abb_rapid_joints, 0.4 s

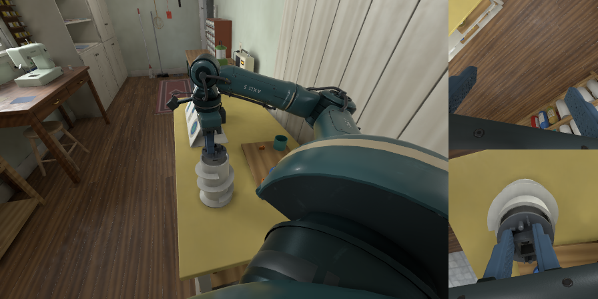R joints 67 74 -53 113 -90 106 -17, 391 -362 1023, 0 1 -100, 81 -59 0, 24. L joints 156 8 -130 64 -24 105 -140, 409 81 1344, 0 0 -100, 0 100 0, 110. Torso joints 402. Base. Head -50 38. Camera 85 -66 1342, 51 -60 -62, -76 -64 0
T_ROB_R: MoveAbsJ [67.2,73.7,-53.1,112.8,-89.7,105.7,-17.0], vmax, fine, tool0;
T_ROB_R: g_MoveTo 24.1;
T_ROB_L: MoveAbsJ [156.5,8.1,-129.7,63.5,-23.8,105.3,-140.0], vmax, fine, tool0;
T_ROB_L: g_MoveTo 110.0;
Set_torso [401.7];
Set_base [0.0,0.0,0.0];
Set_head [-49.9,38.0];

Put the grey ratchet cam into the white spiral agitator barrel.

T_ROB_R: MoveAbsJ [65.0,74.3,-54.0,113.4,-91.1,102.9,-17.3], vmax, fine, tool0;
T_ROB_R: g_MoveTo 17.7;
Set_base [-0.1,0.0,0.0];
Set_head [-49.8,38.0];
